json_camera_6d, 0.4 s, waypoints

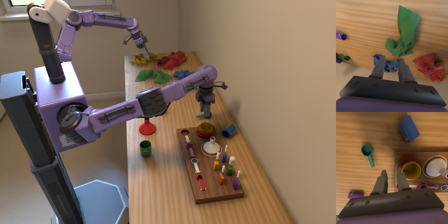R 181 -3 1188, 6 78 62, 33 57 -75, 27. L -135 -363 1559, 41 80 45, 1 -49 87, 37. Base. Camera 844, 0 -79 -61
{"right": {"position": [0.181, -0.003, 1.188], "rotation": [0.941, -0.252, 0.225, 0.333, 0.575, -0.748], "gripper": 0.027}, "left": {"position": [-0.135, -0.363, 1.559], "rotation": [-0.914, 0.350, 0.205, 0.007, -0.491, 0.871], "gripper": 0.037}, "base": [0.000, 0.000, 0.000]}

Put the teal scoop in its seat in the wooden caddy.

{"right": {"position": [0.182, -0.022, 1.285], "rotation": [0.926, -0.322, 0.197, 0.355, 0.568, -0.742], "gripper": 0.027}, "left": {"position": [-0.135, -0.363, 1.559], "rotation": [-0.914, 0.350, 0.205, 0.007, -0.490, 0.872], "gripper": 0.037}, "base": [0.000, 0.000, 0.000]}
